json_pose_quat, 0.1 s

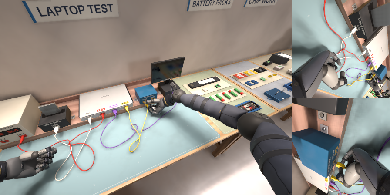R 627 29 867, 5 99 -9, 16 -10 -98, 2, tips 17 34 107, 18 57 108, 6 45 64, -10 43 56, -22 41 51. L 317 363 933, 56 -81 -18, -23 -36 90, 11, tips 18 -29 106, 17 -65 107, 6 -44 74, -10 -40 66, -21 -39 59. Base. Camera 132 3 1403, 72 3 -69, 3 -100 0
{"right": {"position": [0.627, 0.029, 0.867], "rotation": [0.671, -0.737, -0.040, -0.072], "gripper": 0.002, "thumb": [0.017, 0.034, 0.107], "index": [0.018, 0.057, 0.108], "middle": [0.006, 0.045, 0.064], "ring": [-0.010, 0.043, 0.056], "little": [-0.022, 0.041, 0.051]}, "left": {"position": [0.317, 0.363, 0.933], "rotation": [0.559, 0.764, 0.078, 0.312], "gripper": 0.011, "thumb": [0.018, -0.029, 0.106], "index": [0.017, -0.065, 0.107], "middle": [0.006, -0.044, 0.074], "ring": [-0.010, -0.040, 0.066], "little": [-0.021, -0.039, 0.059]}, "base": [0.000, 0.000, 0.000]}

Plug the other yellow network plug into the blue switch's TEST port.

{"right": {"position": [0.632, 0.032, 0.868], "rotation": [0.671, -0.737, -0.040, -0.073], "gripper": 0.000, "thumb": [0.018, 0.040, 0.105], "index": [0.019, 0.051, 0.105], "middle": [0.006, 0.045, 0.063], "little": [-0.021, 0.041, 0.051]}, "left": {"position": [0.317, 0.363, 0.932], "thumb": [0.018, -0.028, 0.106]}}
